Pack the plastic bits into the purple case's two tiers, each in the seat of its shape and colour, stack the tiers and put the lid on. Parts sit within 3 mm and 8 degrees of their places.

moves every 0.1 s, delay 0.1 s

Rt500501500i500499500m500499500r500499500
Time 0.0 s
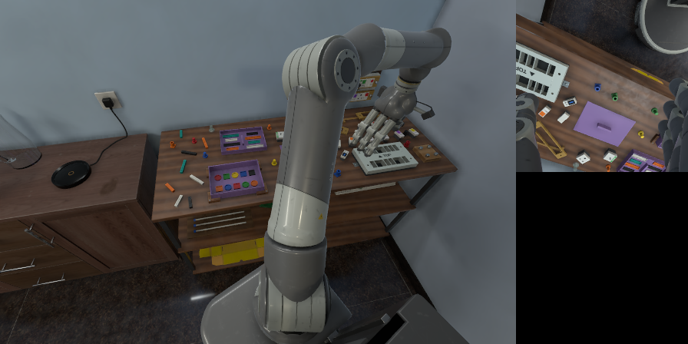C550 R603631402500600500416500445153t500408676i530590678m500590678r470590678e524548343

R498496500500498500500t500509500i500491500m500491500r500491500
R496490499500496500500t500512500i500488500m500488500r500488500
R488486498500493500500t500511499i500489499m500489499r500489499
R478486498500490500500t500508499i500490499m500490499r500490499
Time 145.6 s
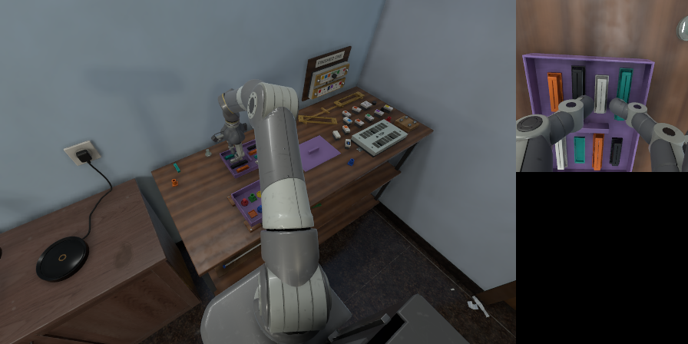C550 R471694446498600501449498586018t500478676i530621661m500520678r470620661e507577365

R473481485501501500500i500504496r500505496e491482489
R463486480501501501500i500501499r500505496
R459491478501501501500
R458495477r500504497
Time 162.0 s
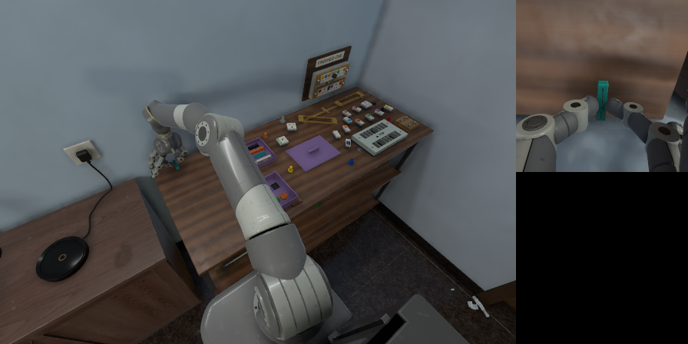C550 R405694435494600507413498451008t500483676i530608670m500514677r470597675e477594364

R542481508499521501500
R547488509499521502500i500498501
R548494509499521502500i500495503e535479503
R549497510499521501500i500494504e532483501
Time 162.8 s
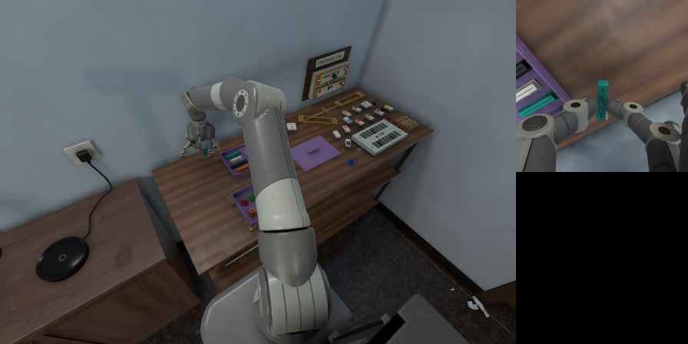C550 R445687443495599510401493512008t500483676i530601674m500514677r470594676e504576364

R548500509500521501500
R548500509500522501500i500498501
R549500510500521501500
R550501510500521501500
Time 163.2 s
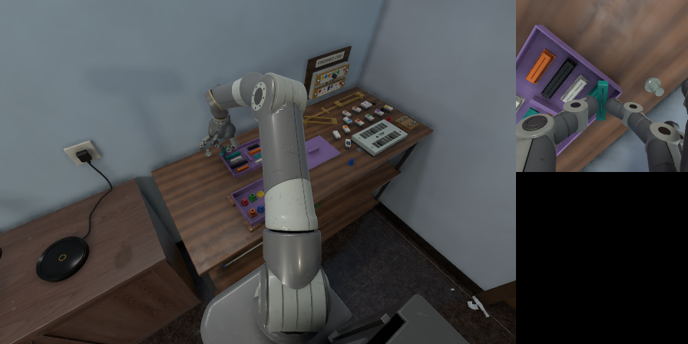C550 R466687447496599512411491544008t500483676i530602673m500514677r470594676e513572363

R549501510501521501500
R548502509501521500500
R546504509501521500500e518500499
R542508509501519501500e517503500
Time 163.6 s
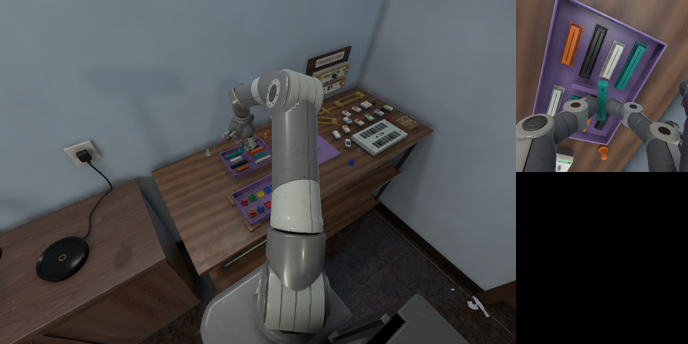C550 R488688451499599514429490570008t500483676i530600674m500514677r470594676e521570362

R536512507501516501500
R523514504501512500500
R512514502500509500500
R505509501500505500500
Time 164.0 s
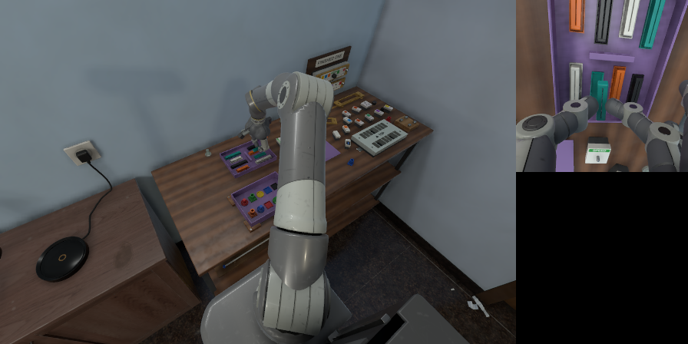C550 R501693453501599515447488584008t500483676i530600674m500514677r470594676e524573363

hold
hold
hold
R500505500501500499500
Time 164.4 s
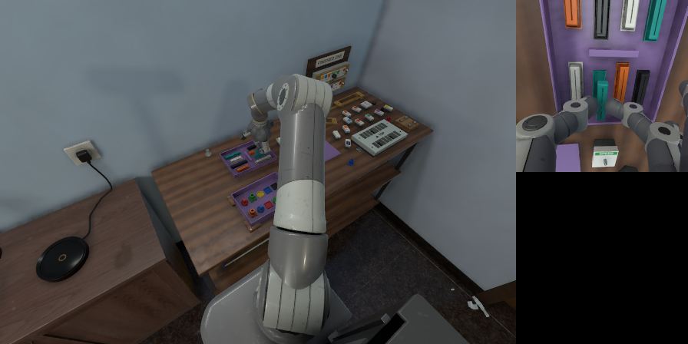C550 R502694454501599515450488586008t500483676i530600674m500514677r470594676e524573363

R500510499
R500512499501500499500
R500512500
R500509500500500499500
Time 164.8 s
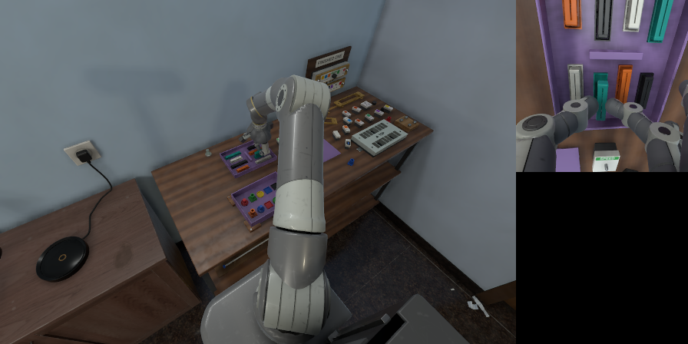C550 R502699454503599516450487586008t500483676i530600674m500514677r470594676e523575364

R500506500
R500503500
hold
hold
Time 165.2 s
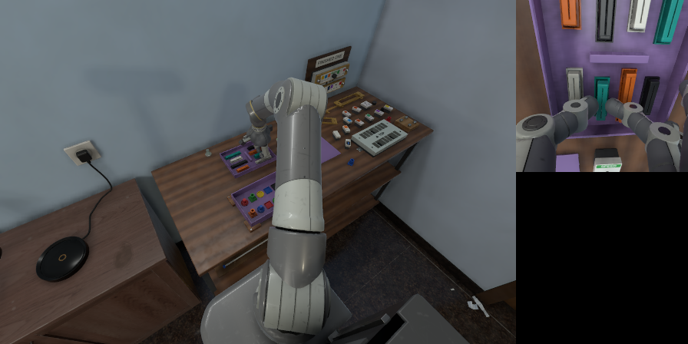C550 R502701454503599516450488585008t500483676i530600674m500514677r470594676e522576365

Rt500508497i500499500m500488495
R500501500t500507497m500490496
Rt500505498i500499500m500492497
Ri500498501m500493497r500501500
Rt500504499m500494498r500503499
Rt500503499i500500499r500505498
Ri500503498m500494498r500507497
Ri500505497m500495498r500507496
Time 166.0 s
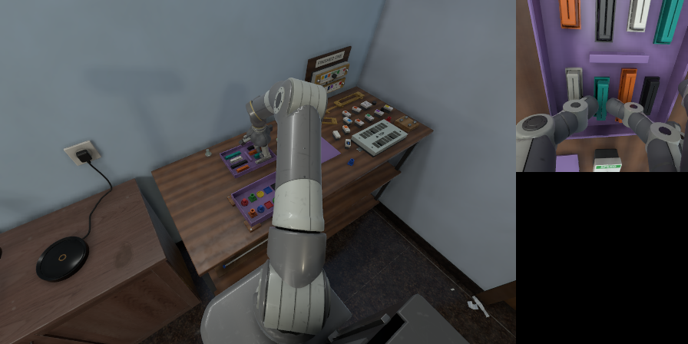C550 R502701454503599516450488585009t500483676i530599674m500515678r470598675e522576365

Ri500506497r500507496
R500501499499500499500i500505497r500506497
R500500499497500498500t500502499i500505497r500505497
Rr500503498
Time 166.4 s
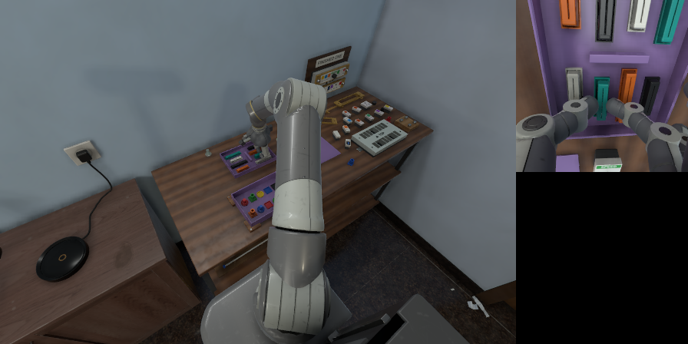C550 R502701453504599515450489586009t500483676i530605671m500515678r470607671e521577365

R500500500i500503498r500502498
hold
Ri500502499r500502499
hold
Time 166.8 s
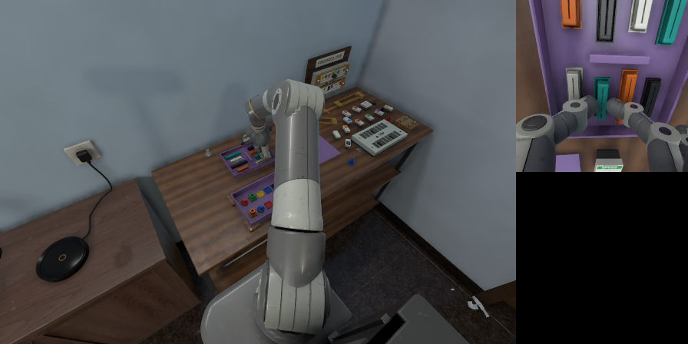C550 R502701453505599513449491586009t500483676i530609669m500515678r470609669e521577365

hold
hold
hold
R500501500499500499500
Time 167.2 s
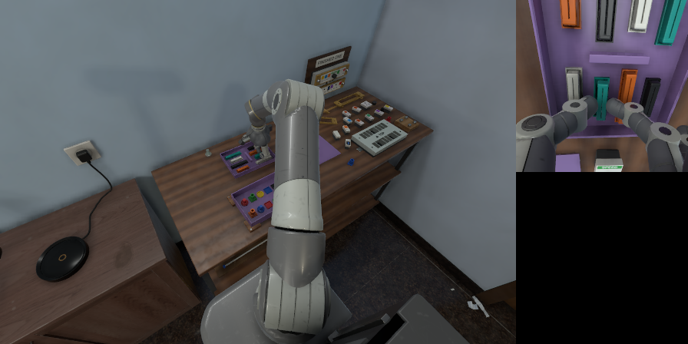C550 R502701453505599513449491586009t500483676i530610668m500515678r470610668e521577365

R500501500497500499500m500497499
Rt500501500m500499500
Rt500499500m500501500
Rt500497500m500502500
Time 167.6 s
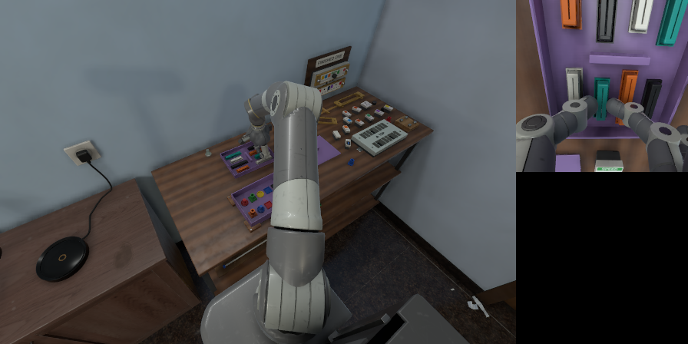C550 R502702453506599511449494586010t500483676i530610668m500516678r470610668e520579366

Rt500496500m500503500
hold
hold
Rt500496501
